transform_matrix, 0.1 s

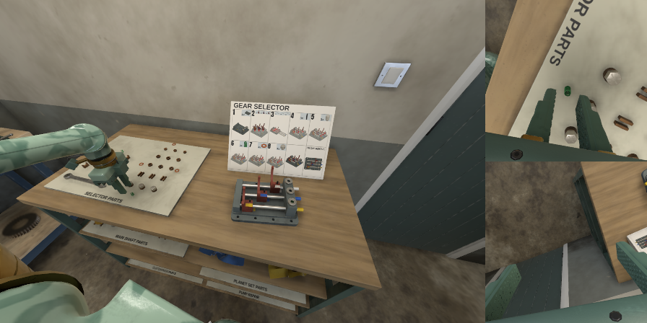R 516 -368 481, 0 0 -100, 0 100 0, 110. L 334 566 66, 0 -1 -100, 92 39 0, 25. Base. Camera 136 30 525, 70 27 -66, 36 -93 0
right matrix: -1.000 0.000 -0.003 0.516 0.000 1.000 0.001 -0.368 0.003 0.001 -1.000 0.481; gripper: 0.110
left matrix: -0.389 0.921 -0.001 0.334 0.921 0.389 -0.006 0.566 -0.005 -0.004 -1.000 0.066; gripper: 0.025
base: 0.000 0.000 0.000

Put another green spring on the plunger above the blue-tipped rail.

left matrix: -0.389 0.921 0.003 0.336 0.921 0.389 0.005 0.564 0.003 0.005 -1.000 0.056
